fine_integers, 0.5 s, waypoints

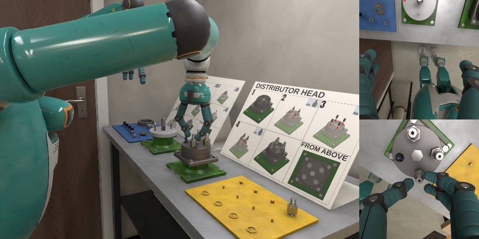R 513 -92 135, 0 1 -100, 63 -77 -1, 15, tips 0 -17 146, 12 15 146, -12 15 146. L 432 173 275, 0 0 -100, 0 -100 0, 126, tips 0 75 145, 12 -74 147, -12 -74 147. Base. Camera 109 -726 355, 48 85 -23, 87 -49 2
51305,-9169,13458,-29479,-10530,-17,1505,0,-1696,14557,1152,1532,14629,-1151,1506,14611,43157,17277,27496,-31389,-23,-6,12610,0,7514,14544,1152,-7408,14653,-1151,-7408,14653,0,0,0

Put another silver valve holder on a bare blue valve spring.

51835,-9530,13422,-19685,-24398,-87,1467,0,-1675,14552,1152,1544,14624,-1152,1518,14606,43198,17281,27478,-31422,-23,-8,12610,0,7515,14544,1151,-7408,14653,-1152,-7409,14653,-79,-4,2
